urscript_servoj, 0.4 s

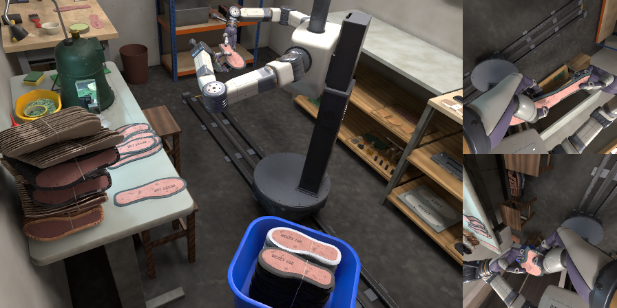R joints 81 45 -81 91 -46 71 -81, 505 -49 924, -42 91 1, 12 7 -99, 0, tips 16 36 124, 22 51 126, 4 50 125, -12 48 121, -28 49 109. L joints 69 53 -69 109 -54 65 -74, 437 50 920, -40 -91 3, -16 11 98, 21, tips 15 -28 124, 21 -65 125, 4 -62 125, -12 -61 122, -27 -65 109. Torso joints 544. Base. Camera -267 1540 1706, 30 -70 -65, -89 -45 6
servoj([1.4176, 0.7866, -1.4124, 1.5855, -0.7979, 1.2377, -1.4200]) # right
rq_move(255) # right
set_thumb([0.016, 0.036, 0.124]) # right
set_index([0.022, 0.051, 0.126]) # right
set_middle([0.004, 0.050, 0.125]) # right
set_ring([-0.012, 0.048, 0.121]) # right
set_little([-0.028, 0.049, 0.109]) # right
servoj([1.2120, 0.9290, -1.2073, 1.9026, -0.9390, 1.1397, -1.2874]) # left
rq_move(199) # left
set_thumb([0.015, -0.028, 0.124]) # left
set_index([0.021, -0.065, 0.125]) # left
set_middle([0.004, -0.062, 0.125]) # left
set_ring([-0.012, -0.061, 0.122]) # left
set_little([-0.027, -0.065, 0.109]) # left
set_torso([0.544])
set_base([0.000, 0.000, 0.0000])

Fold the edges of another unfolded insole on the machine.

set_thumb([0.017, 0.051, 0.119]) # right
set_index([0.021, 0.043, 0.123]) # right
set_middle([0.004, 0.047, 0.123]) # right
set_ring([-0.012, 0.046, 0.121]) # right
set_little([-0.028, 0.048, 0.109]) # right
servoj([1.2112, 0.9291, -1.2076, 1.9039, -0.9401, 1.1377, -1.2866]) # left
rq_move(237) # left
set_thumb([0.015, -0.036, 0.124]) # left
set_index([0.021, -0.059, 0.125]) # left
set_middle([0.004, -0.054, 0.125]) # left
set_ring([-0.012, -0.051, 0.122]) # left
set_little([-0.028, -0.056, 0.109]) # left
set_base([0.000, 0.000, 0.0001])
